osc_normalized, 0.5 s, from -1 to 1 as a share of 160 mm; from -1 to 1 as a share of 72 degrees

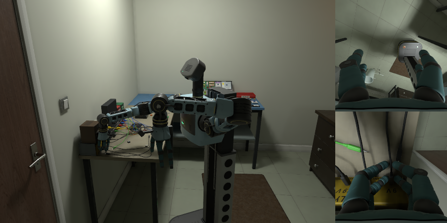R 588 -394 833, 6 -3 -100, 45 89 0, 6, tips 19 -12 130, 19 10 130, -19 13 130, -19 -13 131. L 414 359 1130, 0 0 -100, -1 -100 0, 112, tips 19 66 131, 19 -66 131, -19 -66 131, -19 66 131. Base. Camera 678 1172 1600, -32 -89 -31, -94 35 -1

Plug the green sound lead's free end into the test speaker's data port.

[-0.044, 0.008, 0.107, 0.000, 0.002, 0.021, 0.66, 0.000, -0.011, -0.002, 0.000, 0.008, 0.003, 0.000, 0.013, -0.001, 0.000, -0.012, -0.001, 0.000, -0.001, 0.000, 0.000, 0.000, 0.000, -1.00, 0.000, 0.000, 0.000, 0.000, 0.000, 0.000, 0.000, 0.000, 0.000, 0.000, 0.000, 0.000, 0.000, 0.000, 0.000]
